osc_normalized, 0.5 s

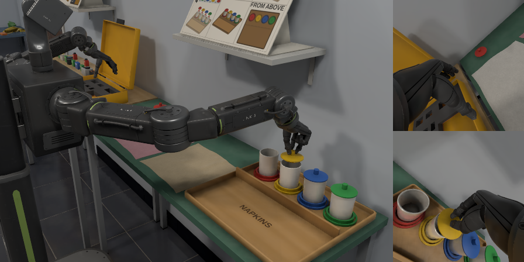R 585 -551 135, 0 0 -100, 100 0 0, 4, tips 13 28 104, 20 42 106, 5 48 106, -9 36 47, -18 35 43. L 415 403 182, 0 0 -100, -100 0 0, 81, tips 13 10 103, 18 -89 104, 3 -90 105, -11 -90 102, -24 -88 86. Base. Camera -230 -1193 645, 53 74 -41, 81 -59 0

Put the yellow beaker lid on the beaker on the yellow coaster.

[0.004, 0.015, -0.077, 0.000, 0.000, 0.000, 1.00, -0.006, -0.003, -0.001, 0.000, 0.000, 0.000, 0.000, 0.000, 0.000, 0.000, 0.000, 0.000, 0.000, 0.000, 0.000, 0.000, 0.000, 0.000, 0.000, 0.000, 0.000, -1.00, 0.000, 0.000, 0.000, 0.000, 0.000, 0.000, 0.000, 0.000, 0.000, 0.000, 0.000, 0.000, 0.000, 0.000, 0.000, 0.000, 0.000, 0.000]
